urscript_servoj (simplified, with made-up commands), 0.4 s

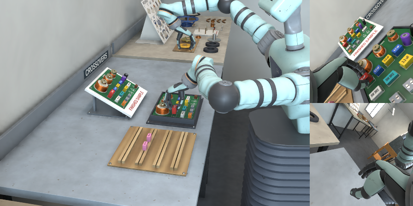R joints 132 76 -135 68 -115 152 -63, 471 -470 994, 0 0 -100, -100 0 0, 39, tips 12 13 105, 18 65 105, 3 65 105. L joints 96 51 -72 118 85 -97 110, 521 48 906, 1 0 -100, -98 18 -1, 10, tips 13 -27 104, 20 -50 106, 5 -51 106. Torso joints 156. Base. Camera 540 1414 1538, 4 -91 -41, -100 -5 1
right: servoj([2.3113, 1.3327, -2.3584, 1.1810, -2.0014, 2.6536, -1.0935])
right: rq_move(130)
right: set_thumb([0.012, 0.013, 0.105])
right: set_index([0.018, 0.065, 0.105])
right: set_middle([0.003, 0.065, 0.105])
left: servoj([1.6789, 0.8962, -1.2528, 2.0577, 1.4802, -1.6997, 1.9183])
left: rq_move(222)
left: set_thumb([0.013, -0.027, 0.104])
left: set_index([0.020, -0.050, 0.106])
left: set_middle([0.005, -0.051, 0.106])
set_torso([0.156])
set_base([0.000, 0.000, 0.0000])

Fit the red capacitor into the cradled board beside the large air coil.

right: servoj([2.3100, 1.3312, -2.3584, 1.1789, -2.0010, 2.6536, -1.0946])
left: servoj([1.6573, 0.8928, -1.2582, 2.0615, 1.4446, -1.6881, 1.9217])
left: rq_move(255)
left: set_thumb([0.014, -0.039, 0.101])
left: set_index([0.019, -0.044, 0.104])
left: set_middle([0.005, -0.045, 0.103])
set_base([0.000, 0.000, -0.0004])
